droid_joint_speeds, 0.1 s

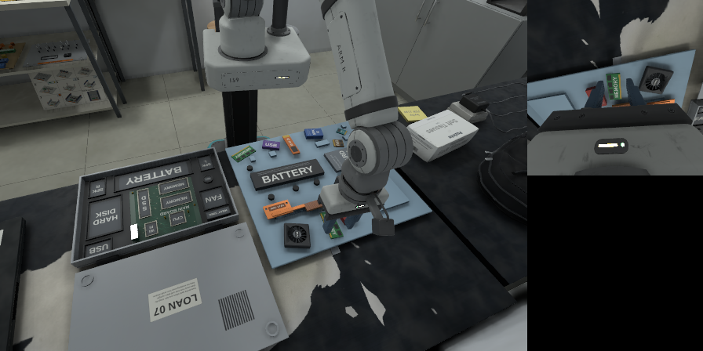R joints -11 56 77 0 48 7, 697 126 56, 0 0 -100, 7 -100 0, 40. Torso joints 486. Base. Camera 942 -92 536, -64 13 -76, 17 99 3

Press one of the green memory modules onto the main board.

[-0.02, 0.03, -0.05, 0.00, 0.02, 0.02, 0.64, 0.000, 0.000, 0.000, 0.00]
